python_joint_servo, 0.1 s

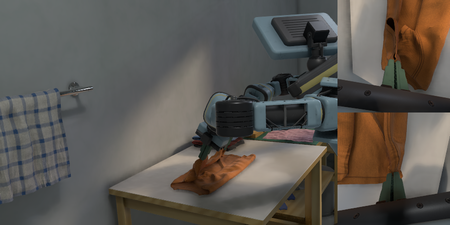R joints 121 47 -99 118 61 -62 -26, 543 -158 801, 44 20 -88, 86 20 47, 2. L joints 130 50 -101 124 64 -66 -25, 528 162 858, 48 -19 -86, -82 24 -52, 2. Torso joints 314. Base. Camera 56 1443 1280, 42 -89 -18, -91 -41 -7
right.servo_j([2.115, 0.829, -1.736, 2.058, 1.058, -1.085, -0.456])
right.gripper.move(0.002)
left.servo_j([2.277, 0.866, -1.757, 2.172, 1.118, -1.150, -0.443])
left.gripper.move(0.002)
torso.move(0.314)
base.move(0.000, 0.000, 0.000)

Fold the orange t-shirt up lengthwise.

right.servo_j([2.101, 0.856, -1.749, 2.084, 1.016, -1.036, -0.533])
right.gripper.move(0.004)
left.servo_j([2.230, 0.911, -1.782, 2.250, 0.993, -1.118, -0.410])
left.gripper.move(0.004)
